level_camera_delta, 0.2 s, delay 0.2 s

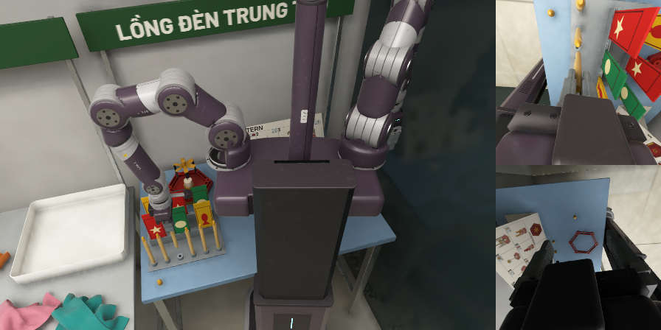R 421 756 908, 0 100 0, 34 0 -94, 94. L -314 947 703, 0 100 0, -13 0 99, 13. Base. Camera 1140, -3 69 72, 100 5 0

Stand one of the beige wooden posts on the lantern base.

R500500500500500500500 L509406525500513500488 B500500500
